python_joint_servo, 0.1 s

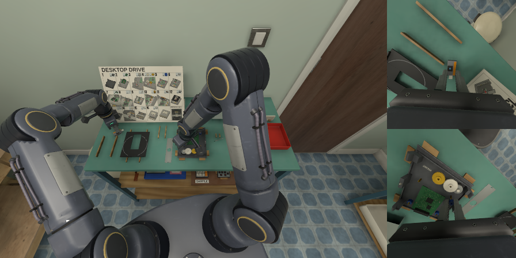R joints -33 46 -20 116 -17 13 8, 439 -72 41, 22 10 -97, -43 90 -1, 11. L joints 10 60 10 61 -33 62 -59, 621 254 39, 0 1 -100, 94 34 0, 19. Torso joints 541. Base. Head -15 54. Camera 44 -18 724, 56 -15 -81, -26 -97 0
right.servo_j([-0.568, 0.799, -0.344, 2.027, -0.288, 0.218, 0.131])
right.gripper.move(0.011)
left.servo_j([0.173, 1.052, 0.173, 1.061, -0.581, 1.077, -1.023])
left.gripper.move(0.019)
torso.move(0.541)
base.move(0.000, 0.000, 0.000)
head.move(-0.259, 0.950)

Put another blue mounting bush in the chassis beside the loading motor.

right.servo_j([-0.565, 0.809, -0.345, 2.027, -0.288, 0.207, 0.132])
right.gripper.move(0.000)
